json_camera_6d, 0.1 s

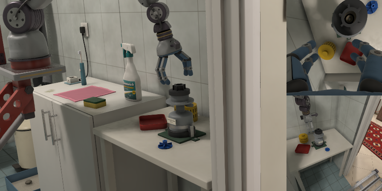R 128 -72 1516, 29 94 19, -88 34 -34, 83, tips 18 -50 147, 18 49 147, -18 50 147, -18 -49 147. Base. Camera 525, -8 -97 -25
{"arm": {"position": [0.128, -0.072, 1.516], "rotation": [0.386, 0.071, -0.920, -0.875, 0.343, -0.341], "gripper": 0.083, "thumb": [0.018, -0.050, 0.147], "index": [0.018, 0.049, 0.147], "middle": [-0.018, 0.050, 0.147], "ring": [-0.018, -0.049, 0.147]}, "base": [0.000, 0.000, 0.000]}

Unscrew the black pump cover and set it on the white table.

{"arm": {"position": [0.129, -0.073, 1.488], "rotation": [0.256, 0.133, -0.958, -0.936, 0.282, -0.211], "gripper": 0.083, "thumb": [0.018, -0.050, 0.147], "index": [0.018, 0.049, 0.147], "middle": [-0.018, 0.050, 0.147], "ring": [-0.018, -0.050, 0.147]}, "base": [0.000, 0.000, 0.000]}
